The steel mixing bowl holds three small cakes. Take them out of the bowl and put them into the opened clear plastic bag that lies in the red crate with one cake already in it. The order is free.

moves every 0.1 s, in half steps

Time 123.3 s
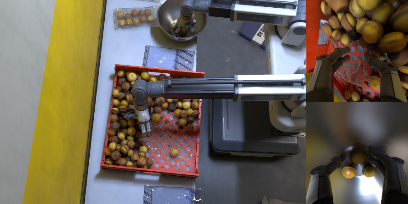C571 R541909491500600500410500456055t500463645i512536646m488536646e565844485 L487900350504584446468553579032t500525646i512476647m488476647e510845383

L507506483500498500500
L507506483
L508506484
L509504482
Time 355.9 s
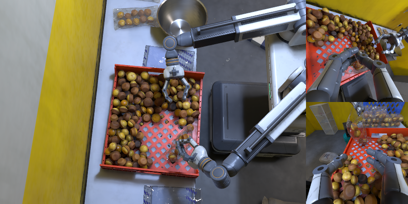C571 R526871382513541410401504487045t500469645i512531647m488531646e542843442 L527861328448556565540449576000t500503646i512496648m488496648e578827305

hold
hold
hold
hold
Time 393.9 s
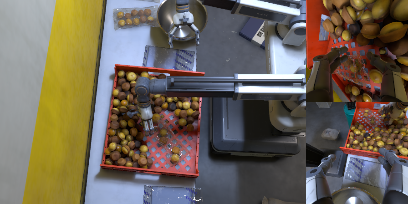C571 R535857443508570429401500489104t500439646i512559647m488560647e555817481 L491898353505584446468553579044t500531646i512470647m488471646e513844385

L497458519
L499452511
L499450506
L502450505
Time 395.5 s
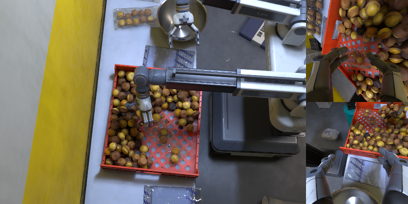C571 R535857443508570429401500489104t500439646i512559647m488560647e555817481 L490880357505584446468553579044t500531646i512470647m488470646e512828388

L516448483t500510500i500490500m500489500
L524426472t500518500i500482500m500481500
L529418461t500517500i500482500m500482500
L537424447t500511500
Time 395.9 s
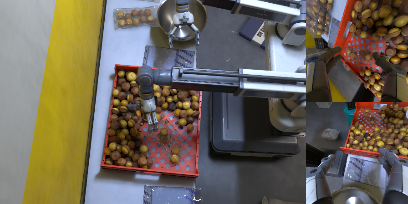C571 R535857443508570429401500489104t500439646i512559647m488560647e555817482 L495865350505584446468553579079t500548646i512453647m488453647e516817383

L541436434
L545454422
L545468413
L546478411
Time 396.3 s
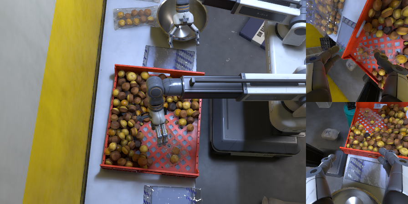C571 R535857443508570429401500489104t500439646i512559647m488560647e555817482 L504856333505584446468553579084t500551646i512450647m488450646e525808370

L547482410
L545484409
L545484409
L546484411
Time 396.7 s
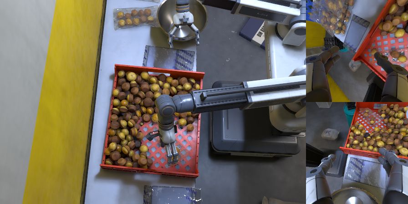C571 R535857443508570429401500489104t500439646i512559647m488560647e555817482 L513853314505584446468553579084t500551646i512450647m488450646e534806354

L546484411
L546484411
L545484413
L539486426
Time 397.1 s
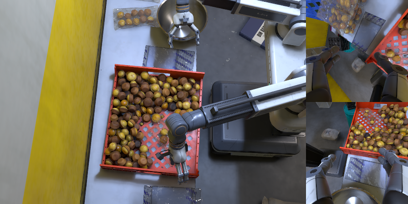C571 R535857443508570429401500489104t500439646i512559647m488560647e555817482 L522851297506584446468553579085t500551646i512450647m488450646e542804338

L530488443499500502500
L518492469
L507496490
hold
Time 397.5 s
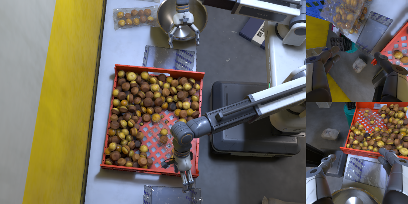C571 R535857443508570429401500489104t500439646i512559647m488560647e555817481 L526850289505584446467552579085t500551646i512450647m488450646e546803332

hold
hold
hold
hold
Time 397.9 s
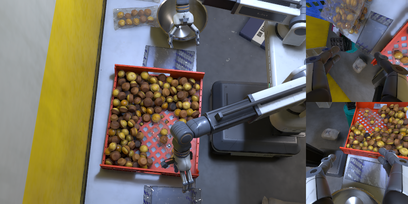C571 R535857443508570429401500489104t500439646i512559647m488560647e555817481 L526850289505584446467553579085t500551646i512450647m488450646e545803332

hold
hold
hold
hold
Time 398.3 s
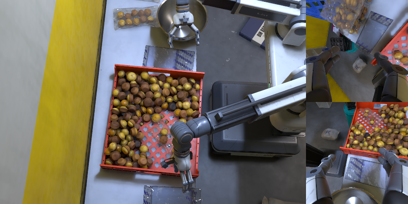C571 R535857443508570429401500489104t500439646i512559647m488560647e555817481 L526850289505584446467553579085t500551646i512450647m488450646e545803332

hold
hold
hold
hold
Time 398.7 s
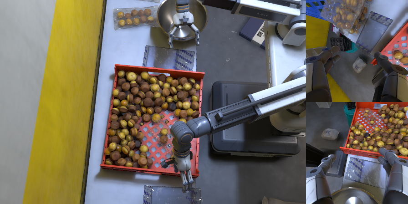C571 R535857443508570429401500489104t500439646i512559647m488560647e555817481 L526850289505584446467553579085t500551646i512450647m488450646e545803332

hold
hold
hold
hold
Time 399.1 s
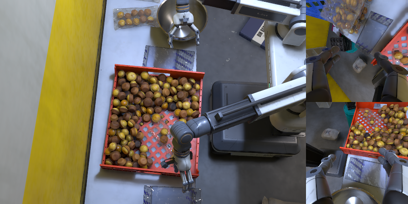C571 R535857443508570429401500489104t500439646i512559647m488560647e555817481 L526850289505584446467553579085t500551646i512450647m488450646e545803332

hold
hold
hold
hold
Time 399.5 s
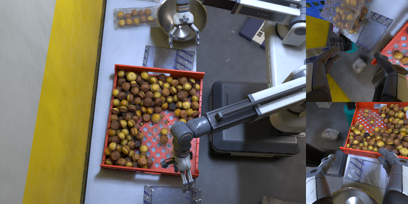C571 R535857443508570429401500489104t500439646i512559647m488560647e555817481 L526850289505584446467553579085t500551646i512450647m488450646e545803332

hold
hold
hold
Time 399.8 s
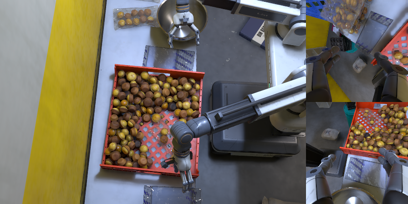C571 R535857443508570429401500489104t500439646i512559647m488560647e555817481 L526850289505584446467553579085t500551646i512450647m488450646e545803332

hold
hold
hold
hold
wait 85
done
